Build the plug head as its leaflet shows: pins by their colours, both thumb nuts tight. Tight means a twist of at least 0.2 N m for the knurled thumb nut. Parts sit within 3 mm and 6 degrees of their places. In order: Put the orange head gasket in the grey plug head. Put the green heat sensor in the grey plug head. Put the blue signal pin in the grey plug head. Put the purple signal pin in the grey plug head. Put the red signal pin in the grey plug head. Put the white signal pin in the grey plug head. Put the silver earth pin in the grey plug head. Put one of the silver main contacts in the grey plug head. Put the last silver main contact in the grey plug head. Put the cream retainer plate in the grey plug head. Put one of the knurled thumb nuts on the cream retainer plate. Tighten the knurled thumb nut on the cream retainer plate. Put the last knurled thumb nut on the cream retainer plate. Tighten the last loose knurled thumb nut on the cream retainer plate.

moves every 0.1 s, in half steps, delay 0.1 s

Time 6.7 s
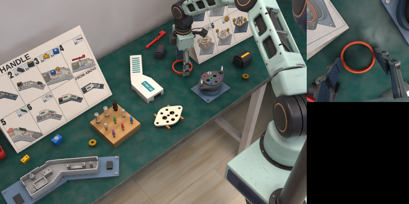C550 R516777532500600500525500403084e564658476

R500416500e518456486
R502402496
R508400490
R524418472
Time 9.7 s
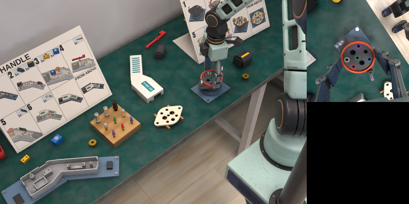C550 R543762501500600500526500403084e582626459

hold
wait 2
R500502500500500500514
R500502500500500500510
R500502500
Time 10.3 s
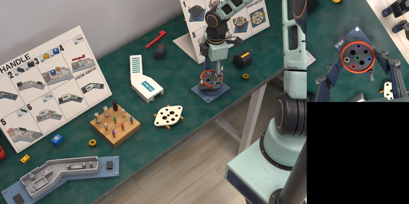C550 R543762501500600500526500403085e582626459

hold
hold
hold
R500490500
R500464500
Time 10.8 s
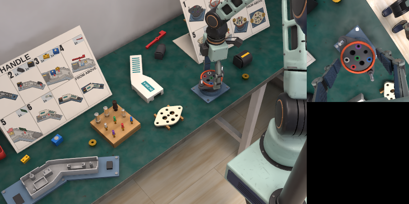C550 R543763501500600500526500403094e582626459

R492442496500500500495
R474436486
R452446475500500500491
R428472461
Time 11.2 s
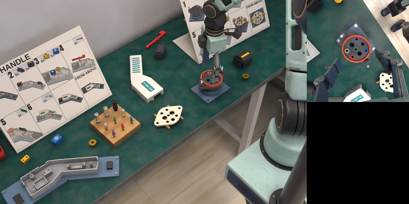C550 R539751499500600501526501403087e583620453

R409492453500500500490
R403500451
R405500453498500500489
R409502453
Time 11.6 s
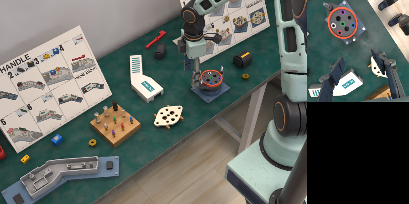C550 R519748489500600501526501403071e572618450

R407502455500500500489
R407504455
R407504453500500502488
R407504453e448520501
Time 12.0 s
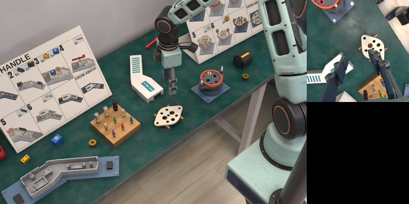C550 R499749479501600501526500403054e559620449

R405502453500500502489
R401500455
R401500455500500500489
R405500453
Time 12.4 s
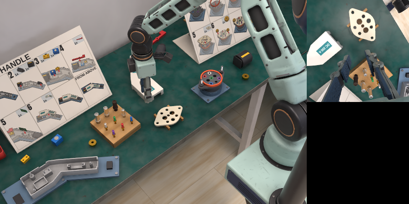C550 R478749468500600501526500403038e547625448

R403502451500500502490
R405508453
R417516459500500502496
R444528471
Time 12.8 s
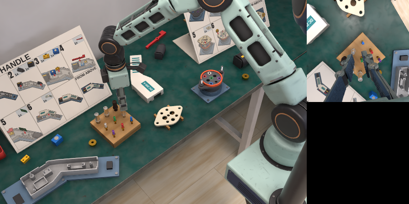C550 R457750458500600500526500403022e532632445

R472530484
R492518496
R498504500
hold
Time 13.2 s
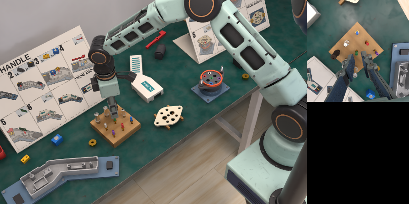C550 R452755455500600500525500403021e525638443

hold
R498518502
R496536504
R496546504
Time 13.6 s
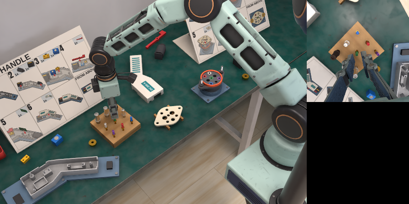C550 R451758455500600500525500403021e525638444

R498542504
R502526502
hold
hold
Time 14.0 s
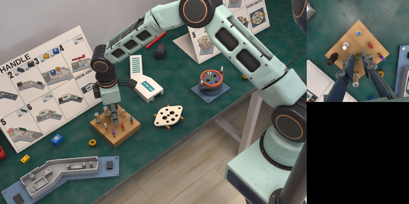C550 R451765456500600500525500403021e522643445

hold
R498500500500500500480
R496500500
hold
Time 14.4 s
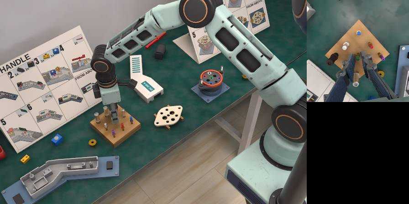C550 R451765456500600500525501403015e522643445

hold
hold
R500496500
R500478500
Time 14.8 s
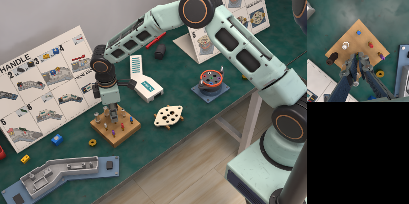C550 R451765456500600500525500403007e522643445

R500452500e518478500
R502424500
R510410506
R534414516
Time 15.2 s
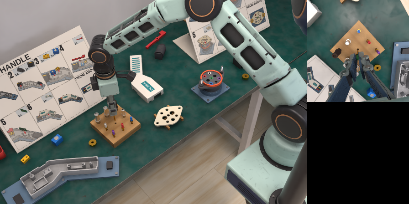C550 R451752456499600501525501403008e525638444

R560430529
R581456541
R593480549
R595496549
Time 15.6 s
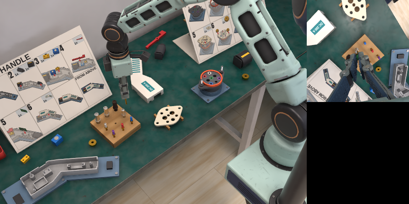C550 R465739463499600501525501403007e538626444

R597500547
R597500545
R599500549
R597500549e560484509
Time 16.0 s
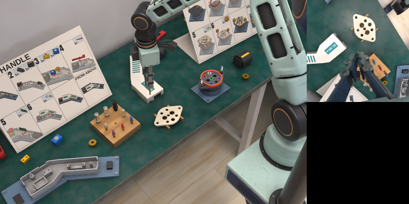C550 R486739473499600501526501403006e552619445

R597500549e560486507
R599498547e558486501
R601496547
R599498549
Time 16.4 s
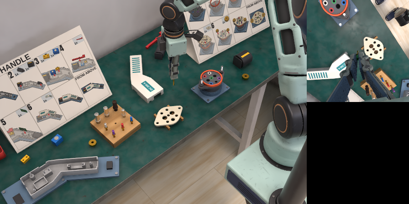C550 R508739484499600500525501403006e566616446

R599500553
R599502551500502498500
R597502547
R587514541
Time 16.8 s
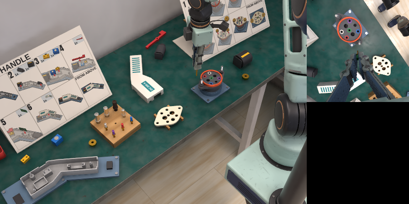C550 R530739495500600500525500403006e577614446

R568528533
R540540520
R514544506
R502528500
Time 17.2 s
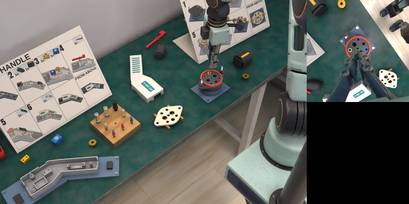C550 R542745501500600500525500403006e584617449

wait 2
R500500500
hold
R500502500
R502502500
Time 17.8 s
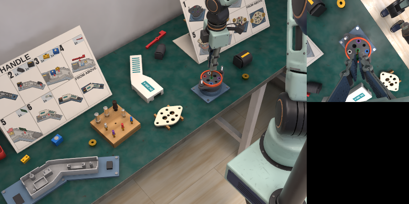C550 R542748501500600500525500403006e583618451

R502506500
R500508500
R500508498
R500510498
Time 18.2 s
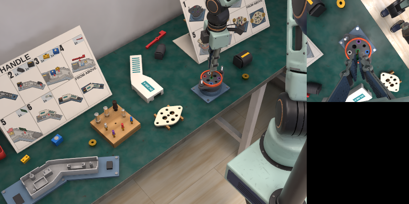C550 R542749501500600500525500403006e583618451

R500510500
R500510500
R500506500
hold
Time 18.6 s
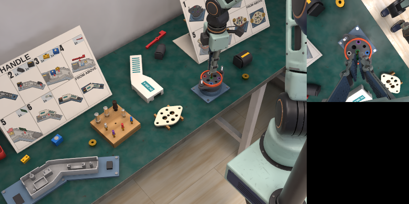C550 R542751501500600500525500403006e583619453

R500500500
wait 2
R500516500
R500530500
R500536500
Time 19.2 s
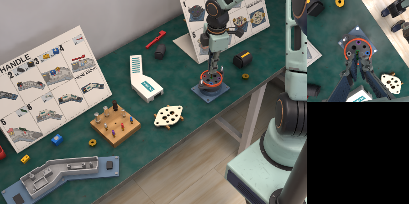C550 R542753501500600500525500403006e582620453

R500532500
R500518500
R500506500500500500514
R500502500500500500505
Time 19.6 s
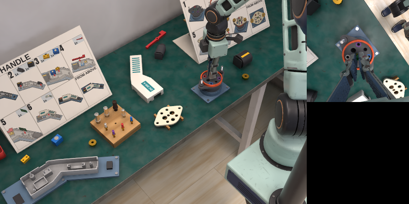C550 R542759501500600500525500403007e581623457

hold
hold
R500496500
R500474500
